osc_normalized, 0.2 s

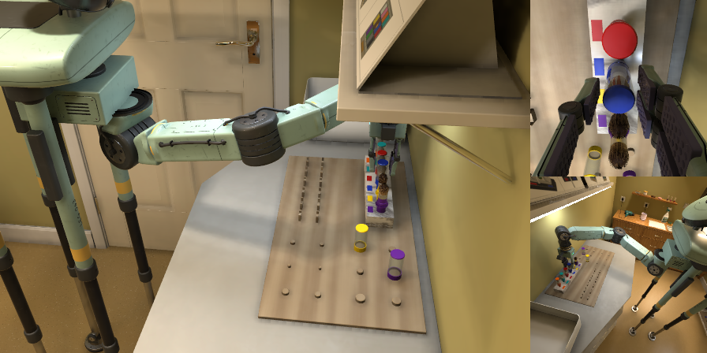R 830 129 119, 0 0 -100, 100 2 0, 37. Base. Camera 735 -1012 868, -15 81 -57, 99 16 -3

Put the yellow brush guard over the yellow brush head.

[0.000, 0.000, 0.062, 0.000, 0.000, 0.000, 0.38, 0.000, 0.000, 0.000]
